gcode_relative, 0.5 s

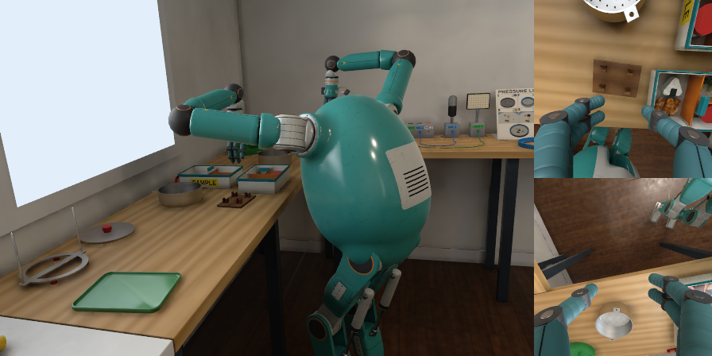R 398 -388 244, 8 3 -100, -34 94 0, 70, tips 0 -44 146, 12 43 147, -12 43 147. L 400 161 170, -1 0 -100, 48 -88 -1, 50, tips 0 34 145, 12 -33 147, -12 -33 146. Base. Camera -839 1177 507, 71 -66 -26, -69 -72 -7

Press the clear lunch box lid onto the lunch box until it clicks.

M2
